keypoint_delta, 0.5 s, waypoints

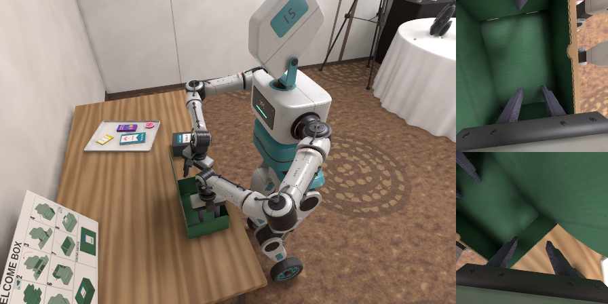R -158 887 852, -22 97 10, -83 -24 51, 76. L -78 938 659, 0 100 0, 95 0 30, 50. Base. Camera 953, 0 65 76, 100 0 0

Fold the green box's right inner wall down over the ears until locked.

R516500505498519518416456476 L501512498505500501496500497 B500500500
